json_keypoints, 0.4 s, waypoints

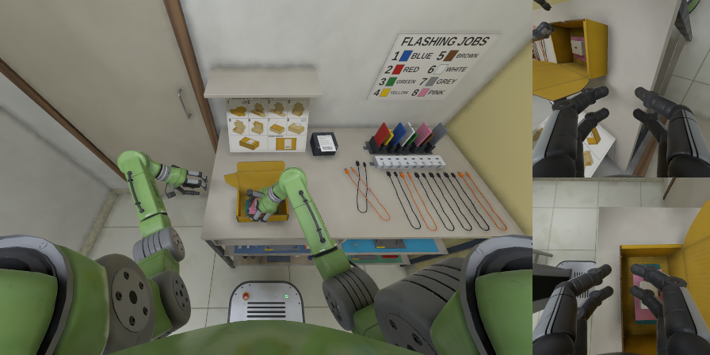R 405 48 118, 0 50 -86, 100 4 2, 26, tips 18 -21 146, 18 21 146, -18 21 146, -18 -20 146. L 514 277 118, 11 -60 -79, -9 79 -61, 36, tips 18 26 146, 18 -26 147, -18 -26 147, -18 27 147. Base. Head 0 56. Camera 104 1 801, 56 0 -83, 0 -100 0
{"right": {"points": [404.8, -12.2, 222.1, 381.8, 47.3, 117.8, 427.6, 49.0, 118.8], "thumb": [18.5, -20.9, 146.4], "index": [18.4, 20.9, 146.5], "middle": [-18.4, 20.8, 146.4], "ring": [-18.4, -20.4, 146.5]}, "left": {"points": [500.0, 348.2, 213.9, 511.2, 298.7, 101.6, 516.3, 254.7, 135.4], "thumb": [18.3, 26.2, 146.4], "index": [18.4, -25.6, 146.8], "middle": [-18.4, -26.0, 146.5], "ring": [-18.4, 26.5, 146.6]}, "base": [0.0, 0.0, 0.000], "head": [0.000, 0.978]}

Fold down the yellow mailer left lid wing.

{"right": {"points": [405.2, -11.6, 221.8, 382.3, 47.9, 117.6, 427.7, 49.6, 118.5], "thumb": [18.5, -20.3, 146.4], "index": [18.4, 21.4, 146.3], "middle": [-18.4, 21.2, 146.5], "ring": [-18.4, -20.3, 146.6]}, "left": {"points": [515.7, 339.7, 196.1, 519.3, 266.1, 97.4, 520.7, 230.1, 140.1], "thumb": [18.3, 26.1, 146.2], "index": [18.4, -25.7, 146.8], "ring": [-18.4, 26.3, 146.5]}, "base": [0.0, 0.1, 0.000]}
